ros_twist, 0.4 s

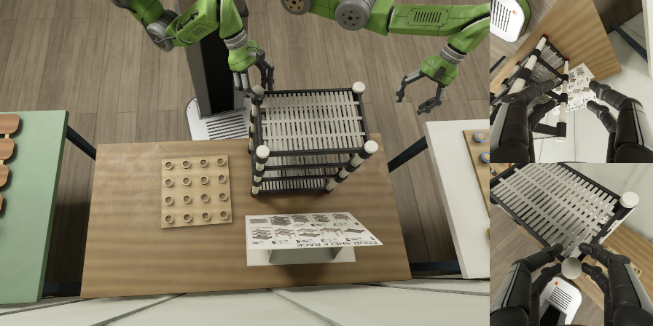R 395 52 487, 52 32 -79, 53 -85 0, 23, tips 18 -19 146, 18 19 146, -18 22 147, -18 -22 147. L 511 499 438, 30 -36 -88, 77 63 0, 52, tips 18 34 147, 18 -34 147, -18 -34 147, -18 34 147. Base. Camera 862 -130 1266, -32 10 -94, 24 97 2

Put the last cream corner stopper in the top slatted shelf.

right_twist: {linear: {x: 0.000, y: 0.002, z: -0.002}, angular: {x: 0.00, y: 0.00, z: 0.00}}
right_gripper: {position: 0.061}
right_thumb: {thumb_x: 0.000, thumb_y: -0.052, thumb_z: 0.000}
right_index: {index_x: 0.000, index_y: 0.052, index_z: -0.002}
right_middle: {middle_x: 0.000, middle_y: 0.062, middle_z: 0.017}
right_ring: {ring_x: 0.000, ring_y: -0.061, ring_z: 0.017}
left_twist: {linear: {x: 0.000, y: 0.000, z: 0.000}, angular: {x: 0.00, y: 0.00, z: 0.00}}
left_gripper: {position: 0.052}
left_thumb: {thumb_x: 0.000, thumb_y: 0.000, thumb_z: 0.000}
left_index: {index_x: 0.000, index_y: 0.000, index_z: 0.000}
left_middle: {middle_x: 0.000, middle_y: 0.000, middle_z: 0.000}
left_ring: {ring_x: 0.000, ring_y: 0.000, ring_z: 0.000}
cmd_vel: {linear: {x: 0.000, y: 0.000}, angular: {z: 0.000}}
